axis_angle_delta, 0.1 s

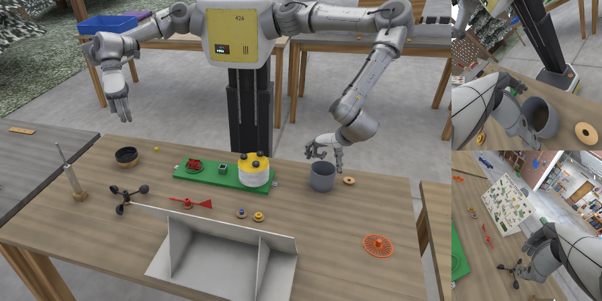R 625 -216 322, -1 0 -100, 86 50 0, 33, tips 15 26 134, 25 75 135, 7 75 135, -11 44 71. L 449 435 108, -1 0 -100, 45 89 0, 104, tips 9 11 133, 26 -113 135, 7 -113 135, -11 -43 71. Base. Camera 1404 446 847, -75 -30 -59, -33 94 -7

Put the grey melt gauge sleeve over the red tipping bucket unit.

right position: 0.0 0.0 0.0; rotation: 0.98 0.20 -0.02 0.1; gripper: 3.3; thumb: 0.0 0.0 0.0; index: 0.0 0.0 0.0; ring: 0.0 0.0 0.0
left position: 0.0 0.0 -2.2; rotation: 0.52 0.59 0.62 0.3; thumb: 0.0 0.0 0.0; index: 0.0 0.0 0.0; middle: 0.0 0.0 0.0; ring: 0.0 0.0 0.0
base: 0.0 0.0 0.0
